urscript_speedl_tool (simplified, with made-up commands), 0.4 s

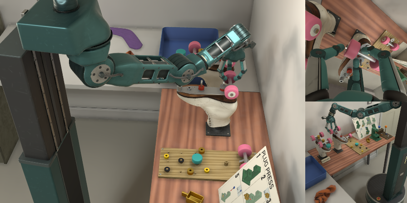R 300 981 1328, 0 100 0, -6 0 -100, 44, tips 0 -42 152, 21 12 152, -21 12 153. Base. Camera 1261, -1 64 77, 100 2 0

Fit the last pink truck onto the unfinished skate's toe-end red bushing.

speedl(in_tool([0.056, 0.128, -0.091, 0.00, 0.01, -0.02]), a=5)
rq_move(180)
set_thumb([0.000, 0.000, 0.000])
set_index([0.000, 0.000, 0.000])
set_middle([0.000, 0.000, 0.000])
set_base([0.000, 0.000, 0.000])
